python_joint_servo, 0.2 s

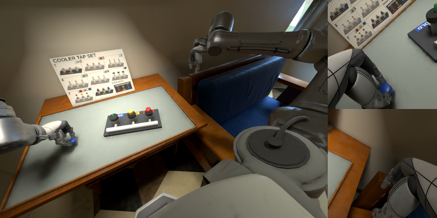R joints 69 104 -62 124 75 -65 61, 569 -481 229, 0 0 -100, 97 -26 0, 29, tips 14 20 134, 17 82 135, 7 47 80, -11 43 71. L joints 103 71 -110 120 -121 44 -105, 555 203 54, 0 0 -100, -97 23 0, 10, tips 15 -31 134, 17 -67 135, 7 -48 74, -11 -44 65. Torso joints 621. Base. Camera 125 -40 503, 62 -35 -70, -49 -87 0
right.servo_j([1.210, 1.823, -1.085, 2.163, 1.310, -1.132, 1.056])
right.gripper.move(0.029)
right.move_thumb(0.014, 0.020, 0.134)
right.move_index(0.017, 0.082, 0.135)
right.move_middle(0.007, 0.047, 0.080)
right.move_ring(-0.011, 0.043, 0.071)
left.servo_j([1.803, 1.237, -1.927, 2.099, -2.114, 0.763, -1.838])
left.gripper.move(0.010)
left.move_thumb(0.015, -0.031, 0.134)
left.move_index(0.017, -0.067, 0.135)
left.move_middle(0.007, -0.048, 0.074)
left.move_ring(-0.011, -0.044, 0.065)
torso.move(0.621)
base.move(0.000, 0.000, 0.000)

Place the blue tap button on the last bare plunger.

right.servo_j([1.209, 1.823, -1.086, 2.163, 1.308, -1.130, 1.057])
right.move_thumb(0.014, 0.019, 0.134)
right.move_ring(-0.011, 0.044, 0.071)
left.servo_j([1.873, 1.148, -1.901, 2.078, -2.037, 0.816, -1.803])
left.gripper.move(0.000)
left.move_thumb(0.017, -0.048, 0.129)
left.move_index(0.019, -0.051, 0.130)
left.move_middle(0.007, -0.048, 0.071)
left.move_ring(-0.011, -0.045, 0.062)
